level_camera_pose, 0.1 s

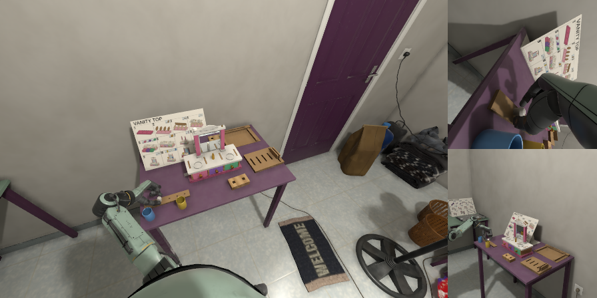R -333 774 451, 57 82 9, -11 -3 99, 13, tips 20 34 149, 21 80 150, 8 52 89, -13 48 79. Base. Head -23 43. Camera 805, 0 69 73, 100 0 0
R417694363557582509489497599013t500500500i500500500m500500500r500500500 B500500500 E500500

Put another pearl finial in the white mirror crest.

R417694363557582509489497599007t500504500i500496500m500500499r500500499
